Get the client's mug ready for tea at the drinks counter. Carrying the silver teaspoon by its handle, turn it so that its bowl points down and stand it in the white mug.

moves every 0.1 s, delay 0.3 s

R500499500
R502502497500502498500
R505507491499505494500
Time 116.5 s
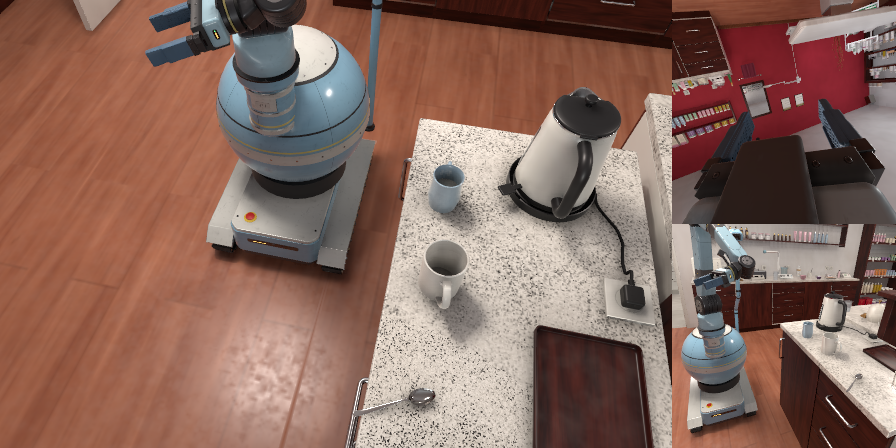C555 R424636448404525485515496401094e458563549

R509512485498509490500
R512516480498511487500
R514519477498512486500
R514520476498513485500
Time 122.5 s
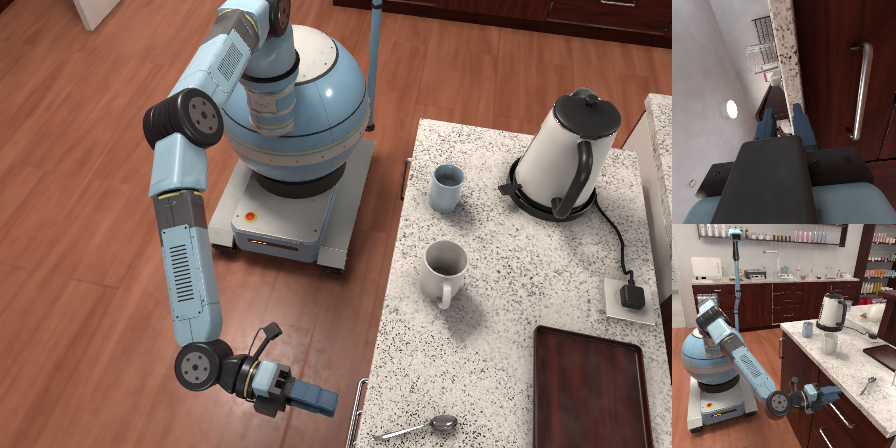C555 R502717317595500469500600500026e431674437

R502482500491497512500
R504480500489497514500
R506479499488496515500
R507480499489496515507
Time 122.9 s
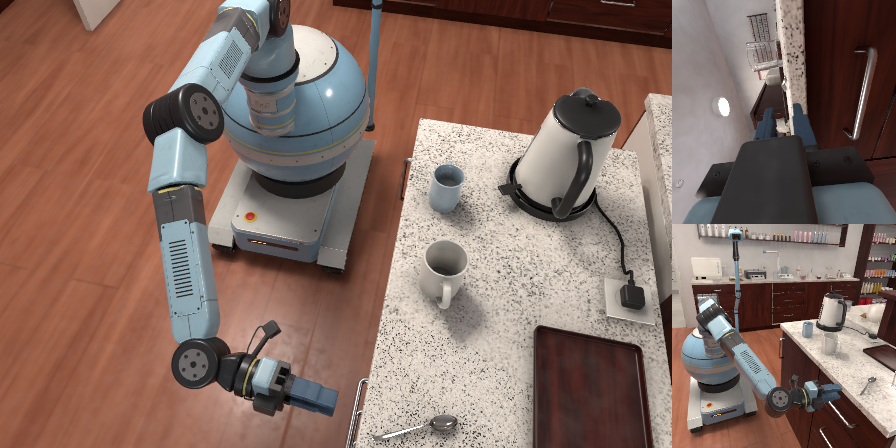C555 R502714317595506470492600494026e431671437

R510482498489496515500
R511482498488496515517
R513484497488496515500
R515486497489496515513
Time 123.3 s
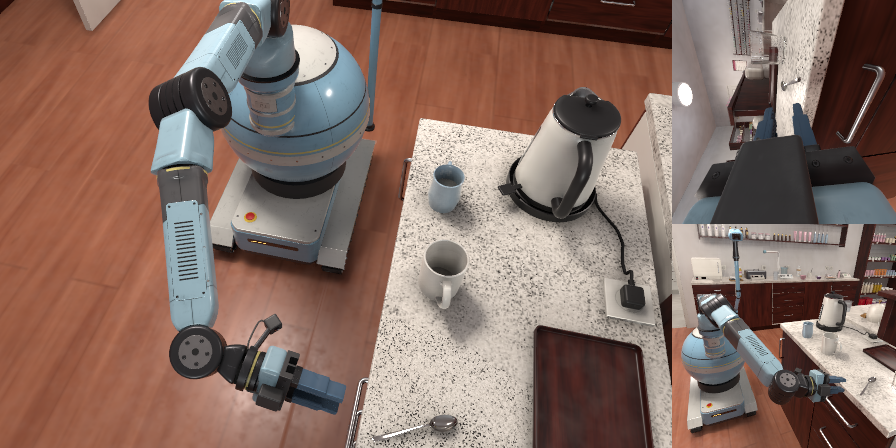C555 R505706316594522474472593477027e437662438

R516487496489496515500
R517489496488496516511
R518491496488496516500
R518492496488496515511
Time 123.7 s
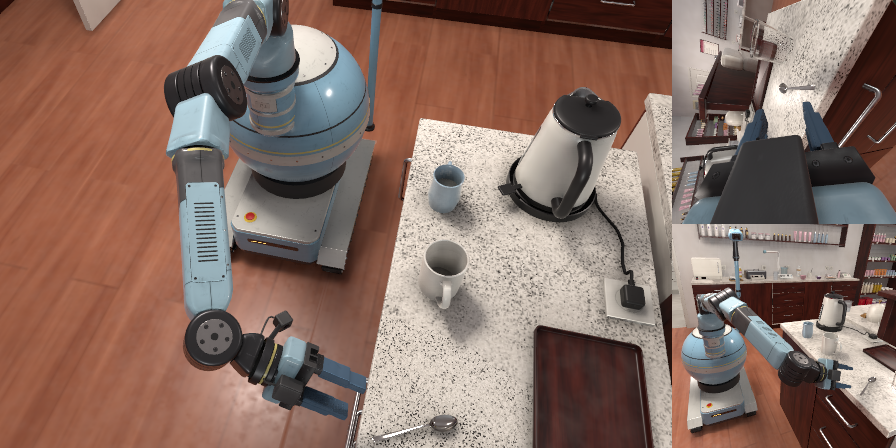C555 R510700314589538474455580460053e445656438

R518497496489497515500
R519498496489497515511
R520500496488496515500
R518502495488496515505
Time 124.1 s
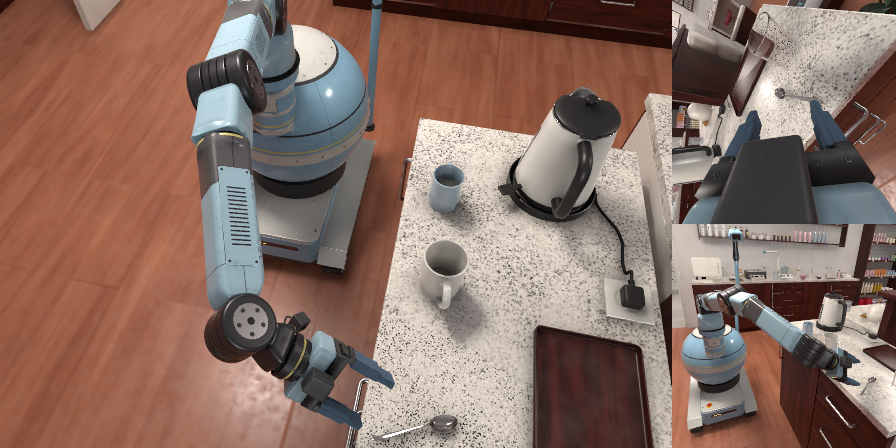C555 R518698312580552472442559445073e455653438

R517504496488496515500
R516507496488496515500
R515510496489496515500
R513513497489497515500
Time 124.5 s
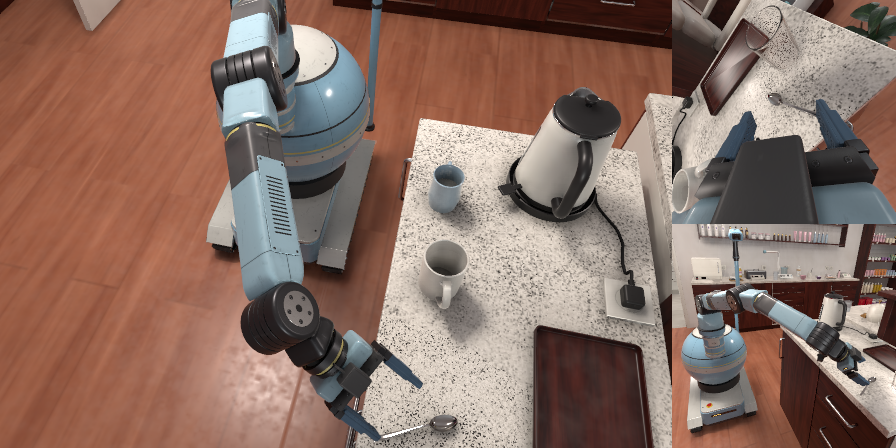C555 R526699310569564466435535433087e465652439

R511517498490497513500
R508520499492498510500
R505522499496499506500e511503501
R503517501
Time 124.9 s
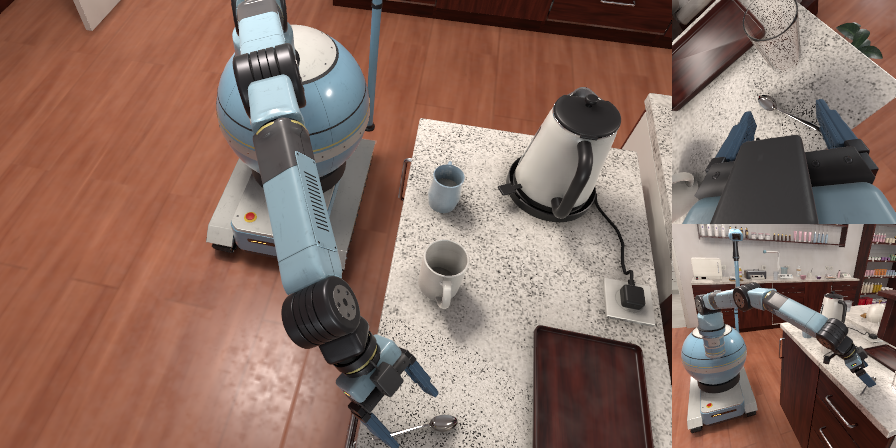C555 R532705308556571459434509425087e474651440

R500511502
R497506504
R498502507
R498499509501500501489
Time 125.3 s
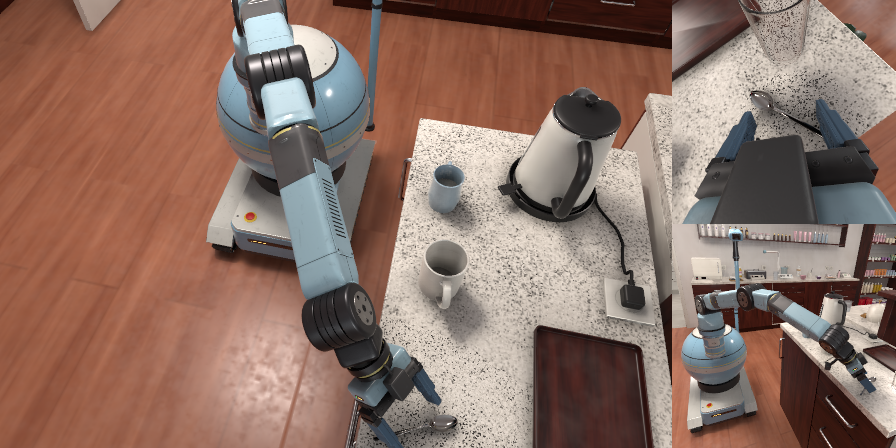C555 R534713308552573456435500424087e478652441

R496499510502500503500
R494499510503500504473
R494499510504500505500
R494499511505500506473
